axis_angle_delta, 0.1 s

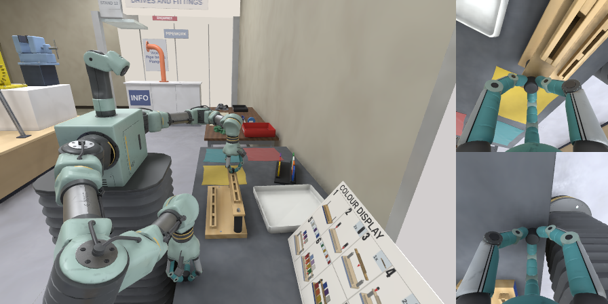R 310 -283 18, 1 -1 -100, -87 50 -1, 18, tips 0 -16 146, 15 9 146, -16 9 146. L 480 221 124, 0 0 -100, -49 -87 0, 16, tips 0 15 144, 15 -9 145, -14 -8 145. Base. Camera 406 -779 617, 5 93 -37, 100 -5 1

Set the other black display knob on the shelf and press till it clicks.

right position: 0.1 0.0 0.0; gripper: 0.3; thumb: 0.0 0.8 -0.3; index: -1.0 -0.6 -0.5; middle: 1.0 -0.5 -0.5
left position: 0.0 0.0 -0.9; rotation: 0.06 0.97 -0.23 0.3; gripper: 0.1; thumb: 0.0 -2.0 -1.2; index: -2.8 1.6 -2.1; middle: 3.0 1.5 -2.1
